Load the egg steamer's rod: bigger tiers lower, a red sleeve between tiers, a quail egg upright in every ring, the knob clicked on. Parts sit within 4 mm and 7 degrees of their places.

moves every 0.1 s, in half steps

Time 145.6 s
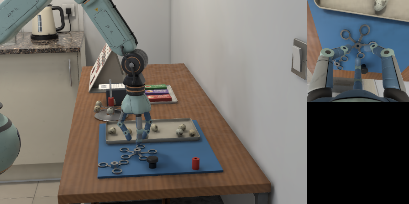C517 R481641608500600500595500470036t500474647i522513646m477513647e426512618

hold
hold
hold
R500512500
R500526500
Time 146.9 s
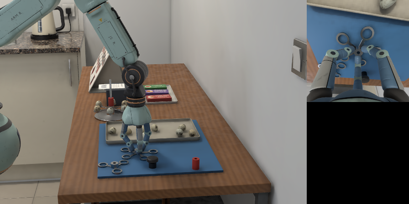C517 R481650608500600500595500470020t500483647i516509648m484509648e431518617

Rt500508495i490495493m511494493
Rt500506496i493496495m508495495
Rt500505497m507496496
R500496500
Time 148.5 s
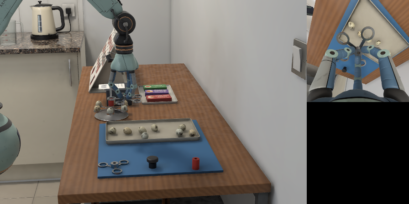C517 R469614649499600500597501524018t500484645i515509646m485508646e405496635

R462460622501454502500
R463464624502454499500
R463468624502456499500
R462470625502460499500
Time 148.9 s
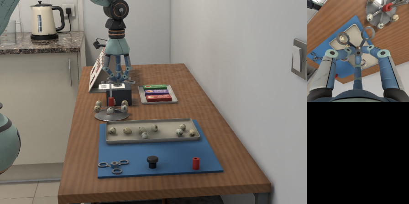C517 R462606676499600499583501556018t500484645i515509646m485508646e399495643

R462476622503462501500
R465482618501466502500
R470494601500474500500
R477504577502482499500
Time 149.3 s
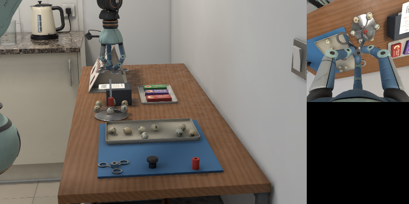C517 R455602699500600499568501573018t500484645i515509646m485508646e397497653

R485514549503490501500
R492520526503494501500
R497516511
R499506503
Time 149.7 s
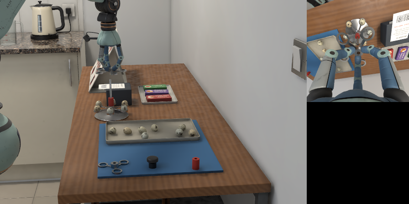C517 R453606709500600500562500578018t500484645i515509646m485508646e398500657

hold
R499500498
hold
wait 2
R501516497i490493494
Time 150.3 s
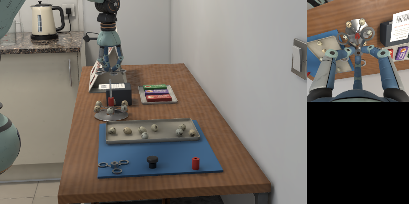C517 R452606709500600500562500578018t500484645i515509646m485508646e398500657

R500530496499500498500
R501534497
R499530498
R499528498
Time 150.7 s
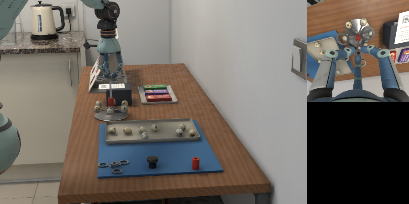C517 R452614708500600500562500578018t500484645i516508645m485508646e400502659

R500530500
R500542500
R500556500
R500562500
